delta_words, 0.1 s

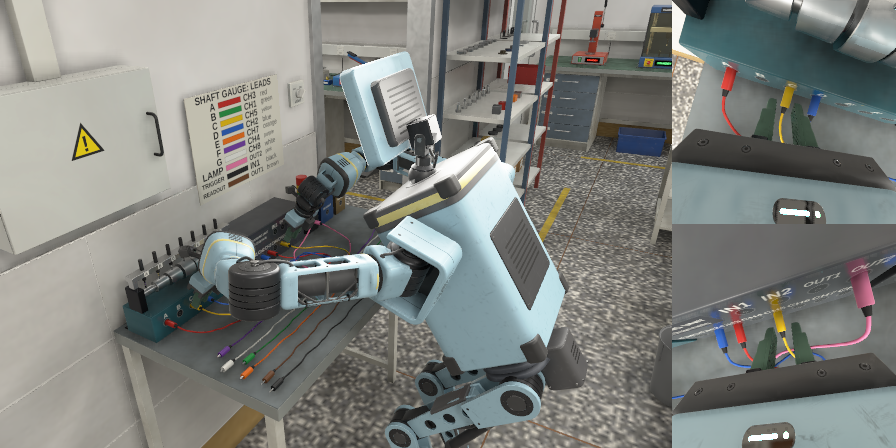R -168 756 1477, -40 87 29, 58 0 82, 22. L -381 760 1129, -45 87 22, 44 0 90, 22. Base. Camera 829, -1 44 90, 100 3 0

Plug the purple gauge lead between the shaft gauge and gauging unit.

R right 27 up 29 away 10 cw 7 L right 11 up 14 near 14 ccw 8
